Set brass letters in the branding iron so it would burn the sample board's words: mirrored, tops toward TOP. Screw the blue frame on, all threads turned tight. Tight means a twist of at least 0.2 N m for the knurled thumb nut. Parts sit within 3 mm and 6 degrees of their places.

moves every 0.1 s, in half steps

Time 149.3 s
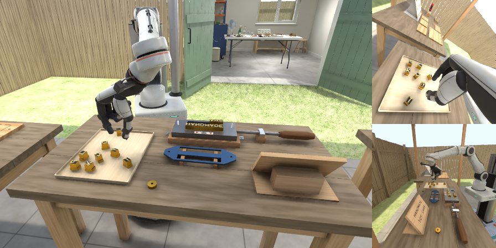C528 R440587397496600503414494550022t521536677i522597678m509561605r486557594l470555584e459511485

R415514464498552501500
R444524477498536501500
R466532487498522501500
R484528493
R494518500500502500500
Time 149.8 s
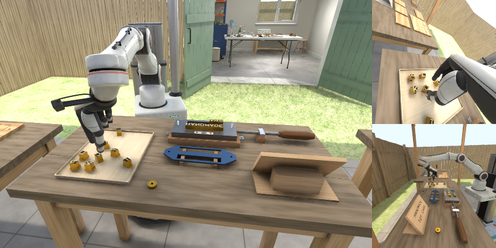C528 R427594391496600504433494574022t521536677i522597678m509561605r486557594l470555584e453526471

R500508503
R498502501
hold
hold
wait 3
R500510503500498500500t500505500i499496500
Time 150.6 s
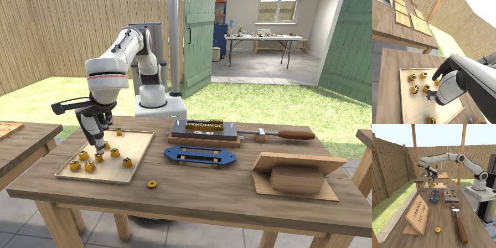C528 R426595391496600504433494574022t521536677i522597678m509561605r486557594l470555584e452527471

R500522503500496500500
R501530502500496500500t500505500i500496500
R501530502t500501500i500499500
R500526503498498501500t500505499i501495499m500500498r500500498l500500499
R500520503t500503500i500495500m500501500r501500500l500500501
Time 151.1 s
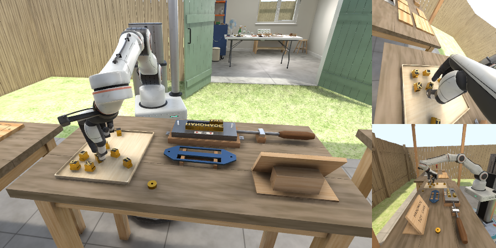C528 R426603391496600504431494572014t521542677i522593678m509562605r486557593l470555584e453527471

Rt500504500m500500501r500500501
Rt500503500i500497500r500500501l501500501
Rt500504500i500495500
hold
Rt500504500i500496500
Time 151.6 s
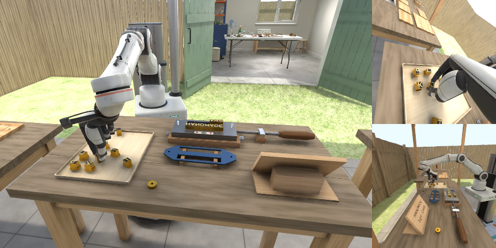C528 R427604391495600504431494572006t522547677i522587678m509561606r486557594l470555585e453526471

Rt500502499i500497499m500500499l500500499
Rt500507498i501493498m500500496r500500496l500500497
Rt501511496i502489496m500499495l501500496
Rm500500495r500500496l501501496
Rt501513497i502489497m500500495r500500496l501501496
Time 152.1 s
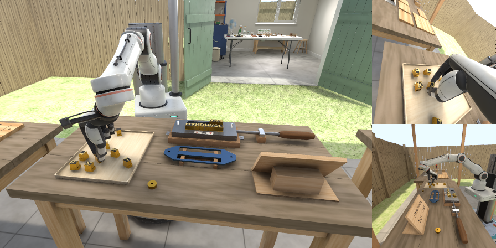C528 R427604391496600504431494572004t521548676i522585678m509561601r486557590l470556581e453526471

R498486501m500500495r500500496l501501496
R500470503m500500496r500501496
R503446503500498500500m500500496r500501496l500501497
R512434508500492500500i501488496m500500496r500501496l500501497
R539442522501472502500
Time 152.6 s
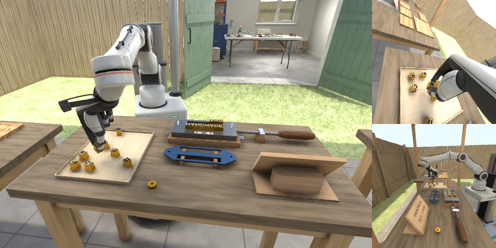C528 R428593392495600503427494568004t521549677i522586678m509562594r486558583l470558575e454523473

R569460536503454503500m500500496r499501497l500501497
R592474548503440503500
R601482551503432503500m500501497r499502498
R603484555501428504500
R607484556501428504500m500502498r500502498l500501499
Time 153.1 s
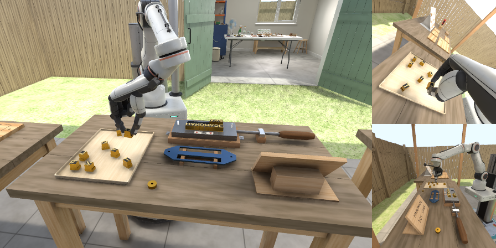C528 R454587404490600501401490514004t521549677i522586678m510563590r486559581l469559573e463503498

R604484556500430503500
R602486553500430503500
R603490555500428503500
R603494555500428500500
R600496554500430500500
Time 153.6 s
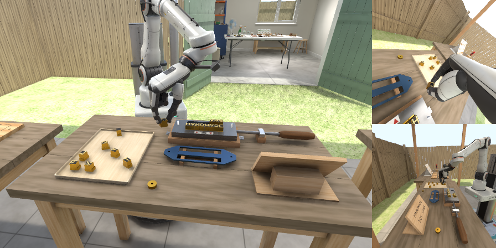C528 R483585418488599494415486449005t521549677i522586678m510564589r486560579l469560572e463492524

R600496554498430501500
R600498554497428500500
R599498553499428498500
R594498549499434498500
R586498543499440498500
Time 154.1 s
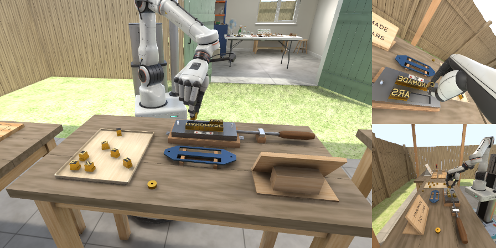C528 R510585432492599485464483408005t521549677i522586678m510564589r486560579l469560572e454489540

R569504536499450496500
R552508527499460496500
R528512515500476497500
R507514502
R499510496
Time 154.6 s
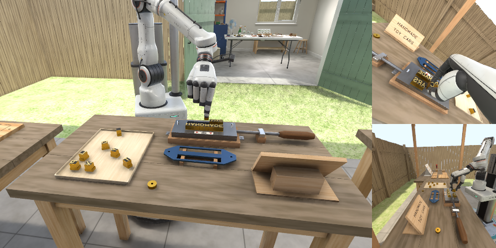C528 R520588437496599483488483402005t521549677i522586678m510564589r486560579l469560572e450489544

hold
hold
hold
hold
hold
R497498500
hold
R497498500
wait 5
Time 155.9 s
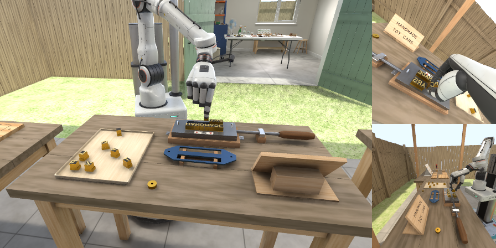C528 R520588437497599483487483402005t521549677i522586678m510564589r486560579l469560572e450489544

R500516500499502498500
R500530500499506498500
R500526500
R500510500
R498502504t502512496r499501500
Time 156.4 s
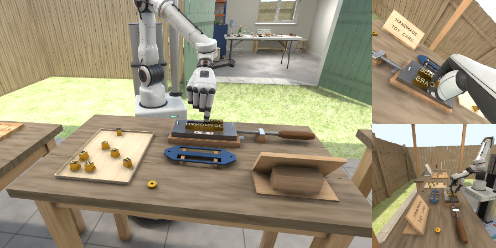C528 R520593437497598483484483403005t521549677i522585678m510564589r486560579l469560572e453489542

R498502507
R500502503506500498500
R500504497512500498500
R499504493514500498500
R499504493513500497500
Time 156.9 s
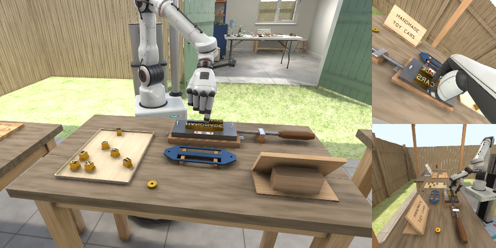C528 R520595437498600491484491402005t522548676i522585678m510564589r485561580l469560572e454489541

hold
hold
R497498500500500500500
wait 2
Rt501509498i501492498
Rt500503499i500497499
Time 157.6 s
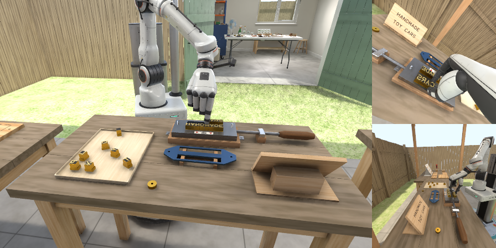C528 R521595437499600493484493402005t522548676i522585678m510564589r485561580l469560572e454489540

Rt500499500i500501500
Rt500499500i500501500
Rt500499500i500502500
R498500501t500498500i499502500
Rt500498500i499502500
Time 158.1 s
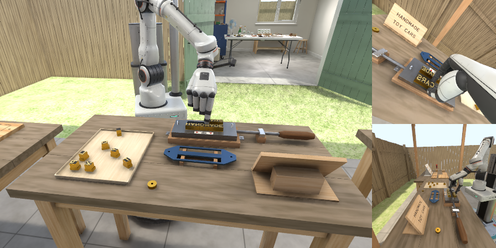C528 R521595436499600493484493402009t521546677i522588678m510564589r485561580l469560572e454489540

Rt501498500i500501500m500500501r500500501l500500501
Rt500498500i500501500m500500503r500500504l500500504
hold
R497496500m500500503r501499502l500499502
R497484500m500500503r500499502l501499501
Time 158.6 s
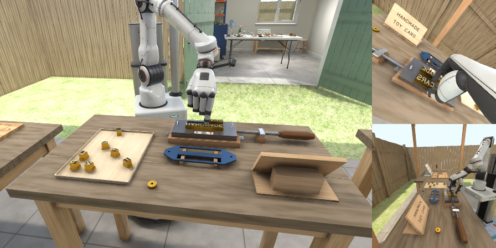C528 R521595437499600493484493402013t521543677i522590678m510564592r486561583l468559576e454489540

R493472501t500498500i500502500l501499501
R469464500500496500500t500493500i500506500m499500503r500499503l501500502
R436464499500490500500m499497507l501497505
R407478497500486500500i499505500m499499506r500500503l501498505
R385492497500486500500r500500503l500499503
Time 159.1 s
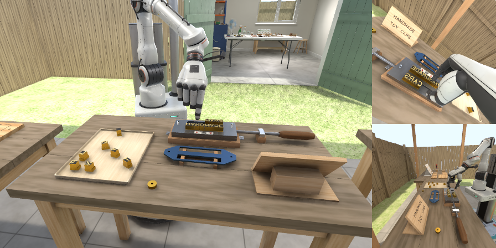C528 R508588436499600493491493401021t521537677i522596678m509562599r486559587l469556580e446489550

R378498498502484499500m500500503r500500503l500500502
R380498496500484500500m500500503r500500503l501500502
R392500496498486501500m500500503r500500503l501499503
R409500498500488503500m500500503
R418500498500490503500i500499500m500500503r500499502
